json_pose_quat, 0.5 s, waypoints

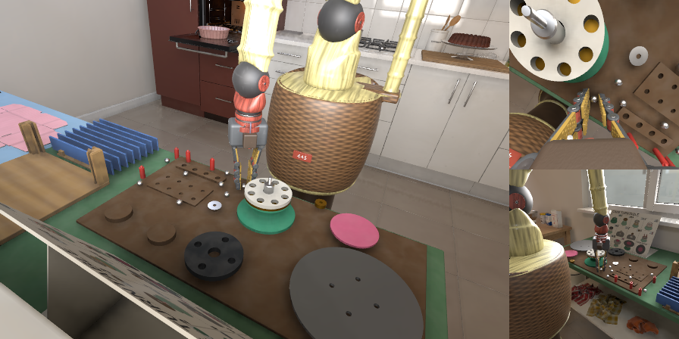R 404 -99 31, 0 0 -100, 57 -82 0, 19. Camera 998 178 483, -78 -33 -53, -43 90 7
{"arm": {"position": [0.404, -0.099, 0.031], "rotation": [0.001, -0.954, -0.301, -0.001], "gripper": 0.019}}

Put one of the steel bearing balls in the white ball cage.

{"arm": {"position": [0.404, -0.099, 0.050], "gripper": 0.012}}
